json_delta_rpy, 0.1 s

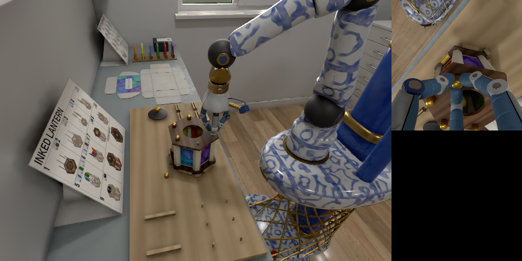R 402 -53 179, 0 -1 -100, 97 26 0, 9, tips 0 -12 145, 10 7 146, -12 7 146. Base. Camera 584 487 639, -17 -75 -64, -98 19 3

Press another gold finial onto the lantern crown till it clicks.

{"arm": {"position": {"x": 0.0, "y": 0.0, "z": -2.7}, "grip": 0.09}}
